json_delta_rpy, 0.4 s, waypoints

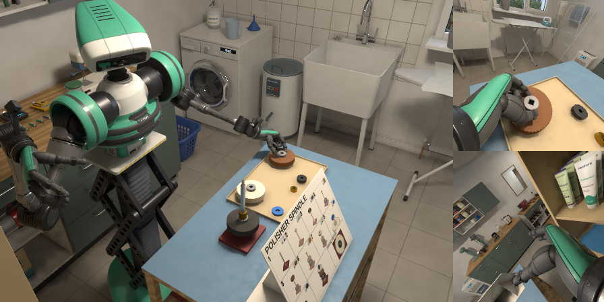R 342 -461 518, 81 49 -32, 51 -86 -3, 96, tips 15 -12 123, 21 106 124, 4 106 125, -13 107 122, -28 104 102. L 437 470 58, 70 -16 -69, -23 -97 -1, 21, tips 15 -20 125, 16 -69 125, 6 -44 71, -10 -40 63, -21 -40 57. Base. Camera 1018 -836 1076, -45 68 -58, 84 55 -2

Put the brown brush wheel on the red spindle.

{"right": {"position": {"x": 0.0, "y": 0.1, "z": 0.0}}, "left": {"position": {"x": 3.7, "y": -16.7, "z": 55.5}, "rotation": {"roll": 0.0, "pitch": -0.1, "yaw": -1.5}, "grip": 0.06, "thumb": {"thumb_x": 0.4, "thumb_y": -11.5, "thumb_z": -2.3}, "index": {"index_x": 1.0, "index_y": 10.0, "index_z": -2.0}, "middle": {"middle_x": 0.1, "middle_y": -0.1, "middle_z": -5.1}, "ring": {"ring_x": 0.0, "ring_y": 0.0, "ring_z": -4.8}, "little": {"little_x": 0.0, "little_y": -0.6, "little_z": -3.2}}}
